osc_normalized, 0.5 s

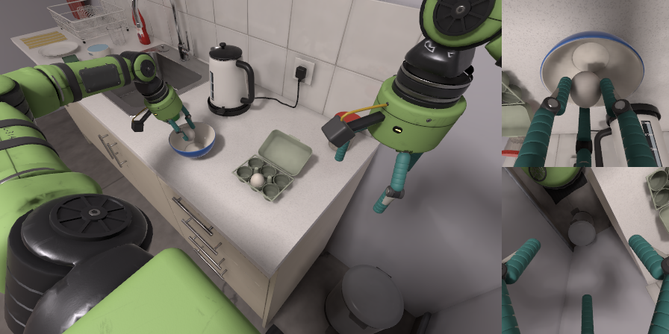R 406 76 296, 0 0 -100, 0 100 0, 102. L 398 592 108, 30 -5 -95, -32 93 -16, 39. Camera 108 54 580, 49 45 -74, 68 -74 0

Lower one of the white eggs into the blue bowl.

[0.000, 0.000, 0.000, 0.000, 0.000, 0.000, -1.00, 0.055, 0.013, -0.257, -0.004, -0.019, -0.001, 0.32]
